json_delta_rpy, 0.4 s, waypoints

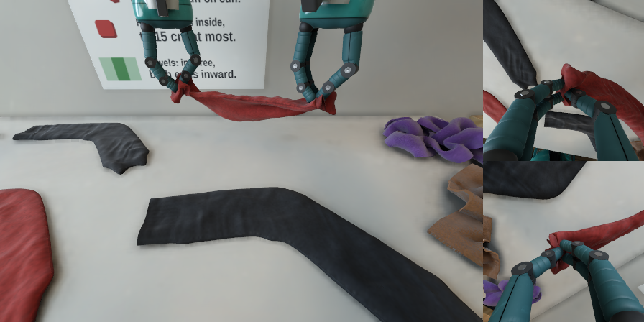R 522 -124 963, -1 0 -100, 63 77 0, 0, tips 0 -9 146, 12 2 147, -12 4 147. L 592 124 961, -1 1 -100, 24 -97 -1, 0, tips 0 9 145, 12 -5 146, -12 -5 146. Base. Head 0 35. Camera 197 -1 1054, 81 0 -58, 0 -100 0

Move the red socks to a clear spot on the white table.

{"right": {"position": {"x": -0.9, "y": 0.7, "z": 0.4}, "rotation": {"roll": -0.1, "pitch": 0.0, "yaw": 0.0}, "thumb": {"thumb_x": 0.0, "thumb_y": 26.5, "thumb_z": -15.4}, "index": {"index_x": 0.0, "index_y": -19.2, "index_z": -11.1}, "middle": {"middle_x": 0.0, "middle_y": -19.6, "middle_z": -11.0}}, "left": {"position": {"x": -0.9, "y": 0.9, "z": 0.2}, "rotation": {"roll": -0.1, "pitch": 0.0, "yaw": 0.0}, "thumb": {"thumb_x": 0.0, "thumb_y": -23.5, "thumb_z": -13.3}, "index": {"index_x": 0.0, "index_y": 17.4, "index_z": -9.0}, "middle": {"middle_x": 0.0, "middle_y": 18.1, "middle_z": -9.3}}, "base": {"forward": -13.9, "left": 45.0, "turn_left": 0.0}}
